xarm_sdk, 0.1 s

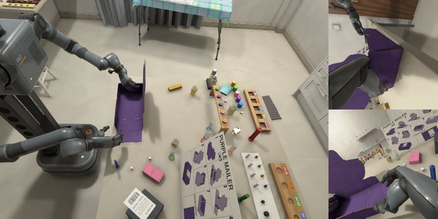R 520 -250 93, 24 87 -44, 94 -32 -11, 55, tips 16 11 124, 27 82 124, 6 83 125, -16 83 121. L 600 110 40, 78 6 -62, -6 100 1, 9, tips 17 -36 122, 25 -62 124, 6 -62 124, -14 -64 121. Base. Camera 719 -746 941, 6 60 -80, 100 -2 6
right.set_servo_cartesian([520.4, -250.3, 93.0, -165.3, -63.2, 58.0])
right.set_gripper_position(490)
right.move_thumb(16.3, 10.6, 123.9)
right.move_index(26.8, 82.3, 124.5)
right.move_middle(5.6, 82.5, 124.8)
right.move_ring(-15.8, 83.0, 120.7)
left.set_servo_cartesian([599.6, 110.3, 40.4, 178.8, 51.5, -177.4])
left.set_gripper_position(83)
left.move_thumb(17.3, -36.2, 122.0)
left.move_index(24.9, -61.9, 123.9)
left.move_middle(5.6, -62.1, 124.1)
left.move_ring(-14.1, -63.5, 120.9)
base.move(0.0, 0.0, 0.0)

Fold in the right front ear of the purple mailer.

right.set_servo_cartesian([520.4, -250.2, 92.6, -165.2, -63.2, 58.0])
right.set_gripper_position(491)
right.move_thumb(16.4, 11.2, 123.9)
right.move_index(26.5, 81.9, 124.5)
right.move_middle(5.6, 82.0, 124.9)
right.move_ring(-15.6, 82.8, 120.7)
left.set_servo_cartesian([599.7, 110.4, 40.2, 178.8, 51.5, -177.5])
left.set_gripper_position(0)
left.move_thumb(19.3, -52.5, 115.5)
left.move_index(24.4, -52.5, 120.8)
left.move_middle(5.6, -56.5, 122.5)
left.move_ring(-14.1, -59.9, 120.8)
